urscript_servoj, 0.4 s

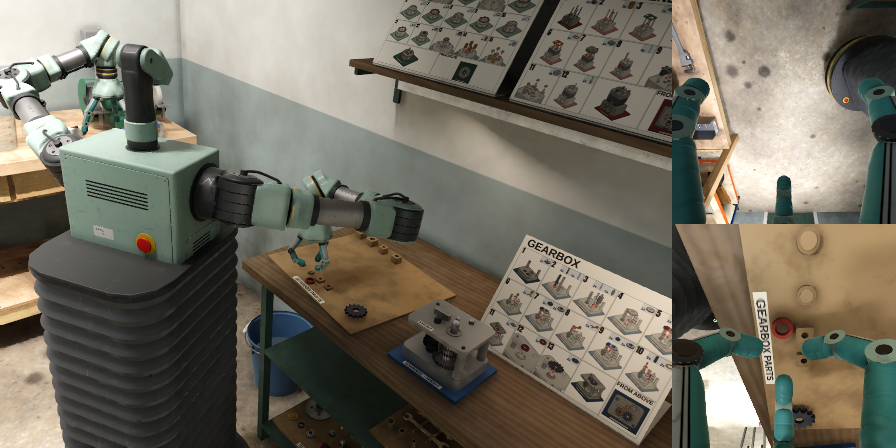R joints 73 62 -85 131 -136 106 -76, 361 -279 67, 0 0 -100, 36 -93 0, 39, tips 0 -29 134, 23 13 132, -23 13 133. L joints 120 64 -100 87 -130 138 -118, 461 451 320, 0 0 -100, 0 -100 0, 142, tips 0 82 147, 71 -41 147, -71 -41 147. Torso joints 354. Base. Camera -868 -699 842, 86 25 -44, 32 -94 9
servoj([1.2779, 1.0890, -1.4875, 2.2858, -2.3779, 1.8530, -1.3304]) # right
rq_move(185) # right
set_thumb([0.000, -0.029, 0.134]) # right
set_index([0.023, 0.013, 0.132]) # right
set_middle([-0.023, 0.013, 0.133]) # right
servoj([2.0993, 1.1157, -1.7460, 1.5265, -2.2609, 2.4008, -2.0561]) # left
rq_move(0) # left
set_thumb([0.000, 0.082, 0.147]) # left
set_index([0.071, -0.041, 0.147]) # left
set_middle([-0.071, -0.041, 0.147]) # left
set_torso([0.354])
set_base([0.000, 0.000, 0.0000])

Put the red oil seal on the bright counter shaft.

servoj([1.2688, 1.0735, -1.4907, 2.2852, -2.3882, 1.8452, -1.3190]) # right
set_thumb([0.000, -0.027, 0.133]) # right
set_index([0.024, 0.013, 0.133]) # right
set_middle([-0.024, 0.013, 0.133]) # right
set_base([0.000, 0.000, 0.0001])
